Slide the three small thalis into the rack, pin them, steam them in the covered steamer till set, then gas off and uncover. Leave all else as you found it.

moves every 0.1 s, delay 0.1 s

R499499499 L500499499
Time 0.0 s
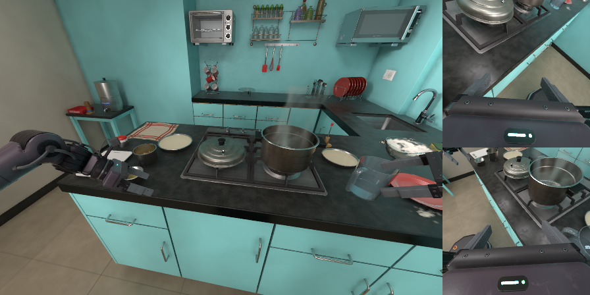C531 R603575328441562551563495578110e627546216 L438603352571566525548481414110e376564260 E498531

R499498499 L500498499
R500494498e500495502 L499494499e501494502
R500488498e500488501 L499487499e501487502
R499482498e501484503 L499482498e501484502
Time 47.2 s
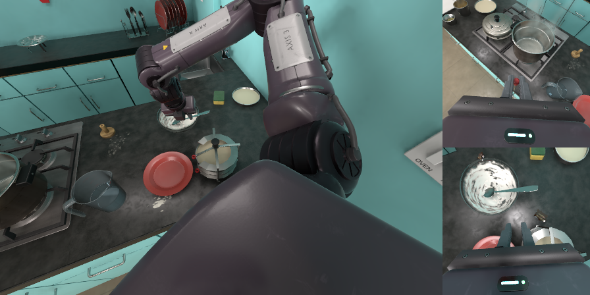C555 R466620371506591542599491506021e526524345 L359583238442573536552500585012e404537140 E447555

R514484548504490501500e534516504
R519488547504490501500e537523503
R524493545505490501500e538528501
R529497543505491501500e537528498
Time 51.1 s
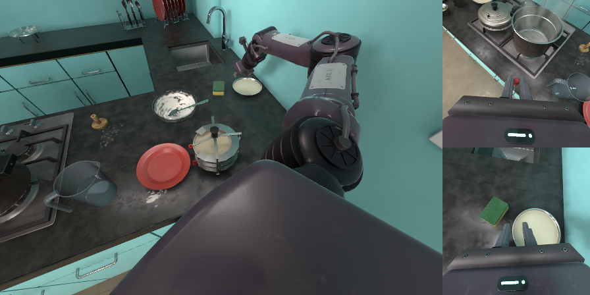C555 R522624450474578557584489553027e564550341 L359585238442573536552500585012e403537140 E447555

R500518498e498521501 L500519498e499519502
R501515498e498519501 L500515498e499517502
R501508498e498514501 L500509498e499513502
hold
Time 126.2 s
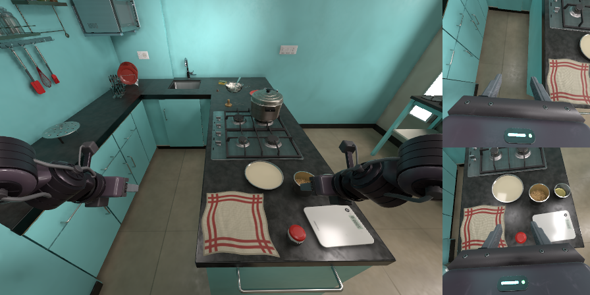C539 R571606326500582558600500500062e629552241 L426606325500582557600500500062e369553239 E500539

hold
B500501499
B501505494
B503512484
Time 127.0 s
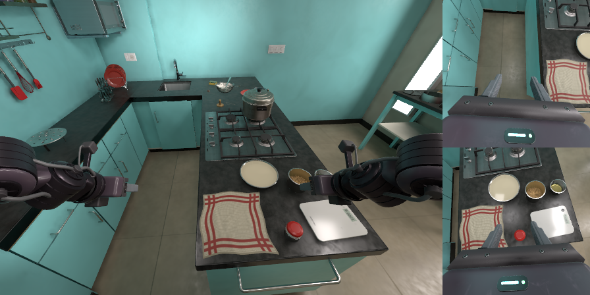C539 R570606326499582558600500500062e626552240 L425606325500582557600500500062e366553242 E500539

B512547439
B513551433
B514554428
B515557424
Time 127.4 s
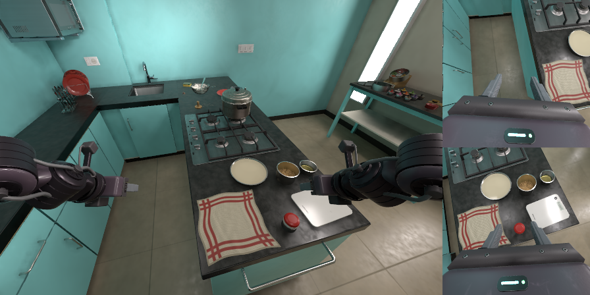C539 R571606326500582558600500500062e629552242 L426606325500582558600500500062e368553240 E500539

B516558423
B516558423
B515556425
B514554429
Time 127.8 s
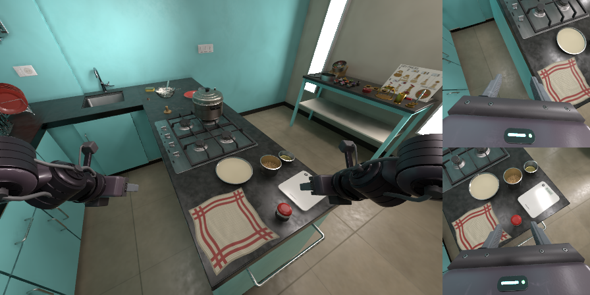C539 R571606326500582558600500500062e629552242 L426606325500582557600499500062e369553240 E500539

B513551433
B512546439
B510540446
B508534455
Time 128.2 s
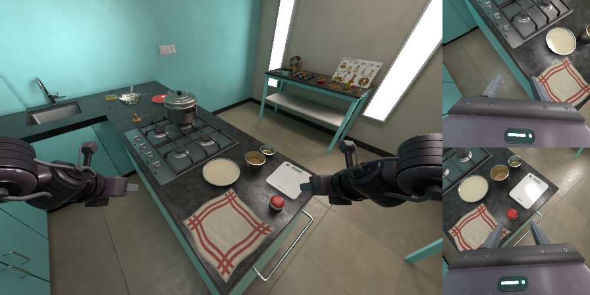C539 R571606326500582558600500500062e630552242 L426606325500582557600499500062e369553239 E500539

B506528464
B504520473
B502512484
B501506493
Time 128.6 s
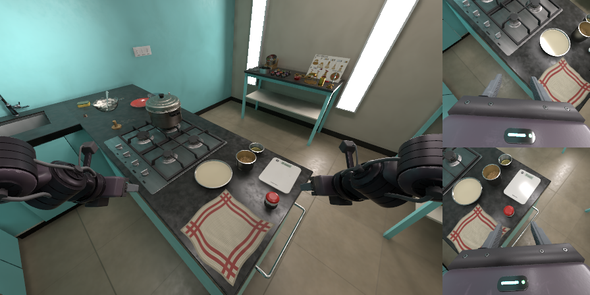C539 R571606325500582558600500500062e630552240 L426606325500582557600499500062e369553239 E500539

B501510489
B503522475
B506535461
B507544453
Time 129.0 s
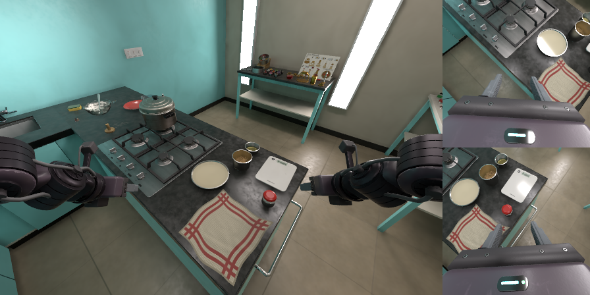C539 R570607326499582558600501500062e624552240 L425605325500582558600500500062e364553242 E500539

B507546451
B506541456
B505530467
B502515483
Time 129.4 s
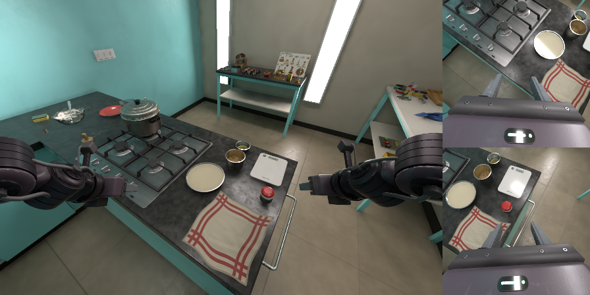C539 R571606326500582558600499501062e632552242 L426607325501582557600499500062e371553239 E500539

B501506493
B500510491
B501522481
B502535472
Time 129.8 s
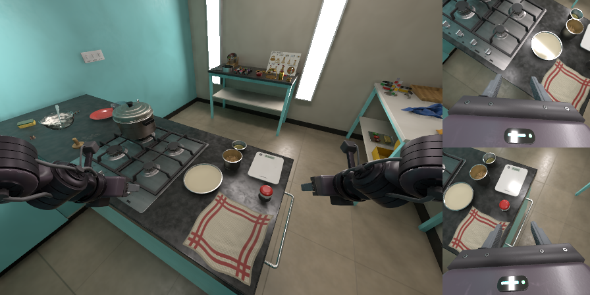C539 R570607325499582558600501500062e625552240 L425605325500582558600501500062e364553240 E500539

B502545465
B502551460
B503554456
B504555455
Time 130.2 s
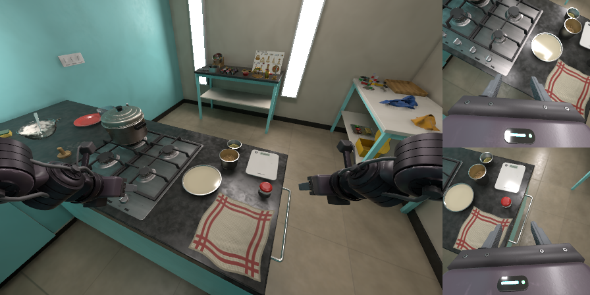C539 R570606326500582558600500501062e629551243 L425606325500582557600499501062e369554238 E500539

B504552457
B503547461
B502541466
B502532474
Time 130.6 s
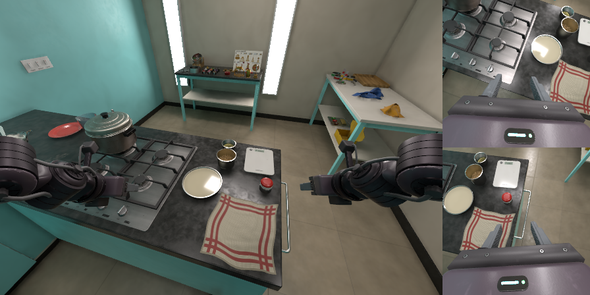C539 R571606326500582558600500500062e628552240 L426606325500582557600499500062e367553241 E500539

B501521483
B500509492
B500503497
B500505497
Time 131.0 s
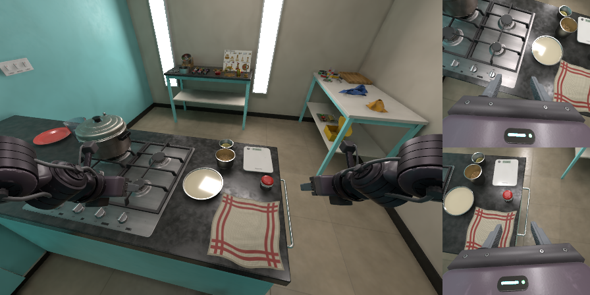C539 R572606326500582558600500500062e631552240 L427606325501582557600499500062e370553240 E500539

B499512494
B499519491
B499525488
B499530485
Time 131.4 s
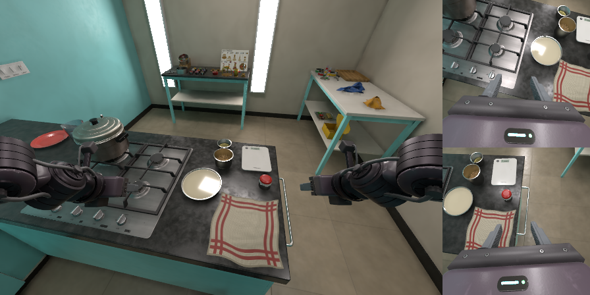C539 R570607326499582558600501500062e626552241 L425606325500582558600500500062e365553239 E500539

B499535482
B499539480
B499543477
B499547475
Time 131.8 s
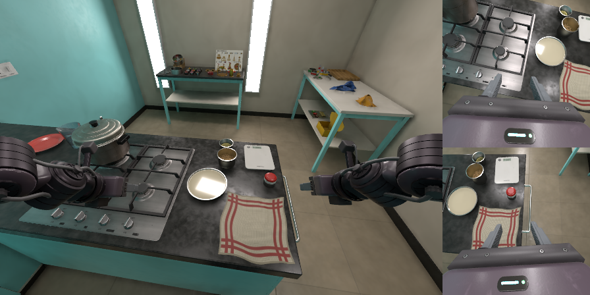C539 R571606326500582558600500500062e629552241 L426606325500582557600500500062e368553239 E500539

B500551474
B499554472
B499557470
B499560469
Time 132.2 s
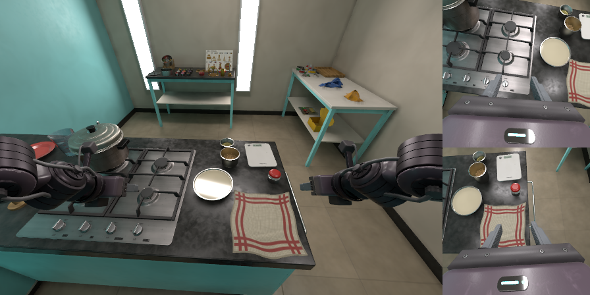C539 R570606326499582558600500500062e629552242 L426606325500582557600500500062e368553239 E500539

B500562468
B499563467
B499563467
B499564467
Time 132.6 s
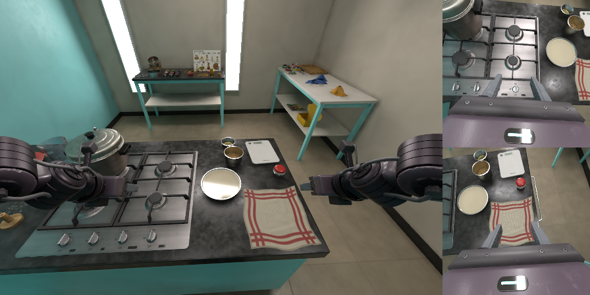C539 R571606326500582558600500500062e626552240 L426606325500582557600500500062e365553241 E500539

B500564467
B500564467
B499563468
B499561468
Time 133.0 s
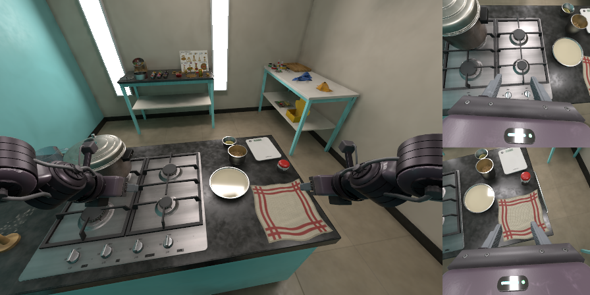C539 R571606326500582558600500500062e629552242 L426606325500582557600499500062e369553239 E500539

B499559469
B499556470
B499553472
B499550474
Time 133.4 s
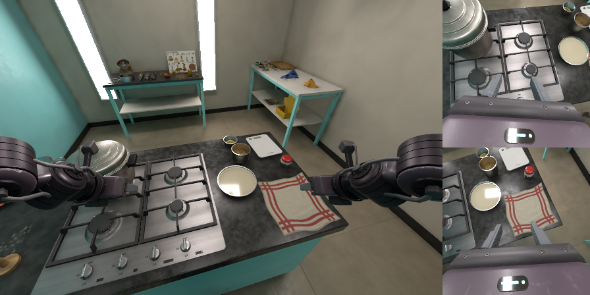C539 R571606326500582558600500500062e627552240 L426606325500582557600499500062e367553241 E500539

B499547476
B499542478
B499538480
B499533483
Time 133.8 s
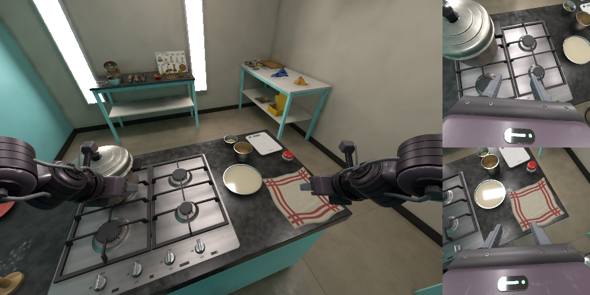C539 R571606326500582558600500500062e628552240 L426606325500582557600499500062e368553240 E500539

B499528486
B499522488
B500517491
B500512494
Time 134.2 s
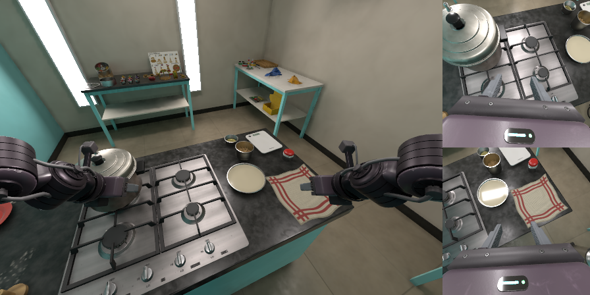C539 R571606326500582558600500500062e629552241 L426606325500582557600499500062e369553240 E500539

B500506497
hold
hold
L504508493498498500497
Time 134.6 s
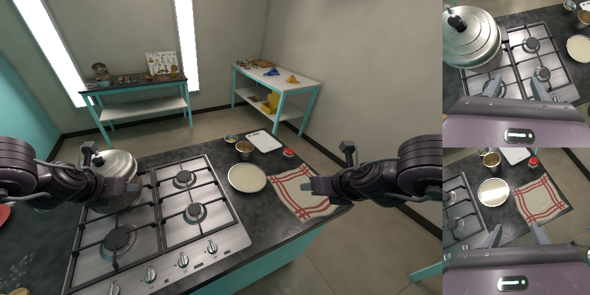C539 R571606326500582558600500500062e630552241 L426606325500582557600499500062e369553239 E500539

L505519486494496499500
L506530479491495498500
L508538474489493498500
L509543470487492497500
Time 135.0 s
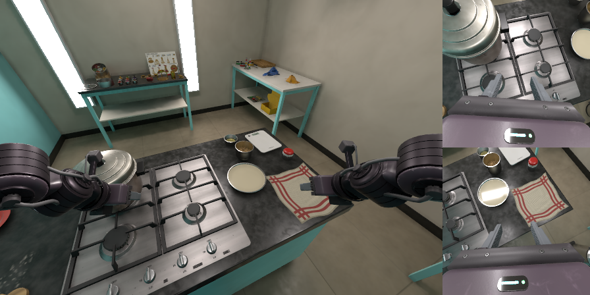C539 R571606326500582558600500500062e629552241 L428617318498587549600498507061e369552244 E500539

L511545469486492497485
L511546468486491497500e507498525
L511546468486491498494e509498528
L511545468486492497500e509502526
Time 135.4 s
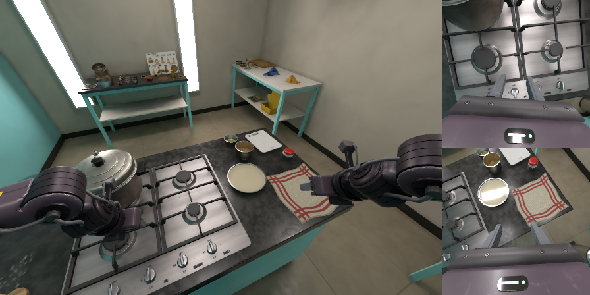C539 R571606326500582558600500500062e629552241 L432635306497595531598497519044e371552251 E500539

L511544468486492497495
L511541470487492497500
L510538472489493498500e509518518
L507529479491494498500
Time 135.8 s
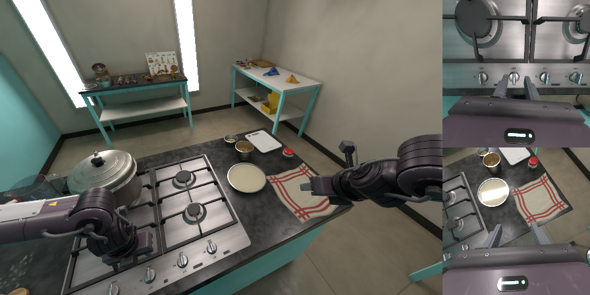C539 R571606325500582558600500500062e629552241 L437657291498600508594499534034e376557264 E500539

L505519485494496498500
L503508492497498499500
L500502497499499500497
L500499499500500500497
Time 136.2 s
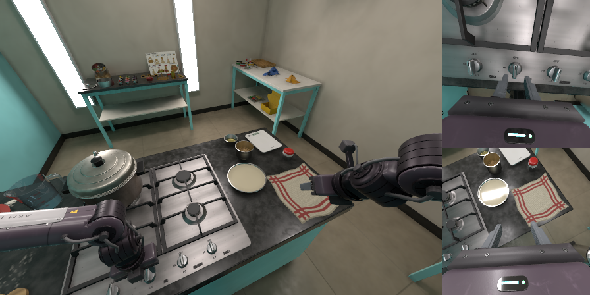C539 R571606325500582558600500500062e629552241 L440664286500600500592500539034e378559266 E500539

L500499499500501500497
hold
hold
hold
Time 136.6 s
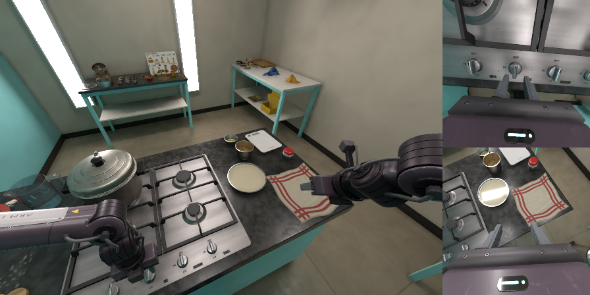C539 R571606326500582558600500500062e629552241 L439664286500600500593500538031e378559266 E500539

hold
hold
L499500499
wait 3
E508501
E531502
E564504
E597506
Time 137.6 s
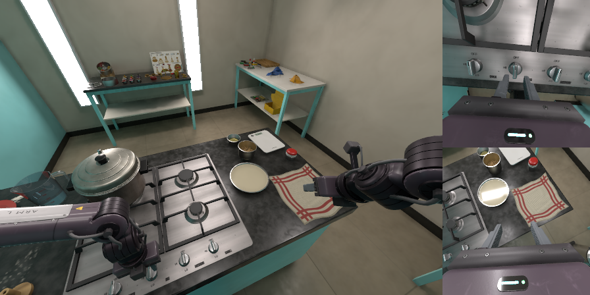C539 R575606323502582558600500496062e630552236 L442664288500600500594500534031e379559271 E502539

E618507
E623508
E611507
E584505
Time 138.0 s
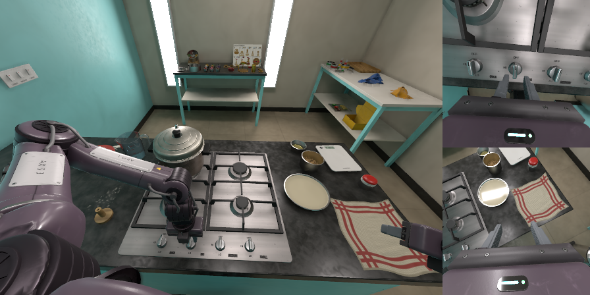C541 R614605271531582549584500446062e617551169 L482663309500600500598500482031e419558325 E533541

E549503
hold
hold
hold
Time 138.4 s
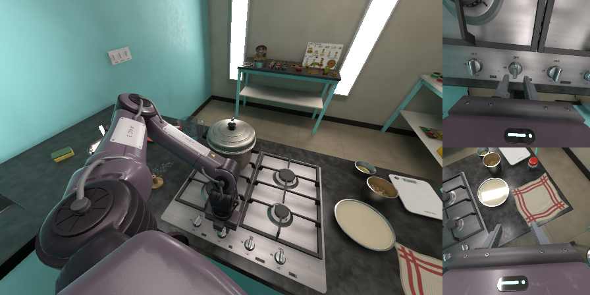C542 R621605245541582541570500429062e602551144 L501663311500600500592500460031e444558341 E546542

hold
hold
hold
L499507501
L499514501
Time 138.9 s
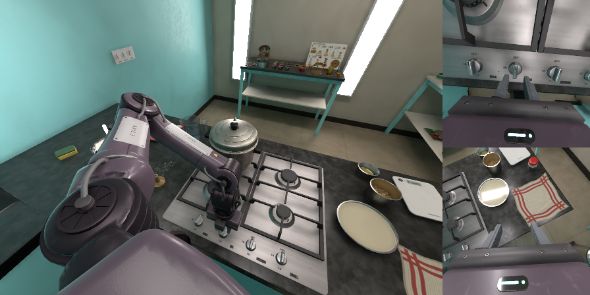C542 R621605244541582541570500428062e601551143 L501664311500600500592500460031e444559341 E546542

L499517501500499499500
L498518501
L498517501
L499514501e501511499
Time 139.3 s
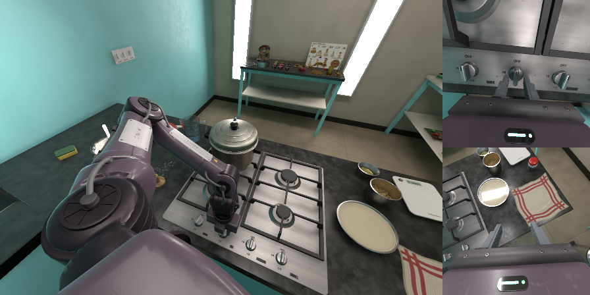C542 R621605244541582540570500428062e601551143 L501672312500600500592500461031e446562341 E546542

L499508501e498510498
Le498504499
L499500500500500500469
hold
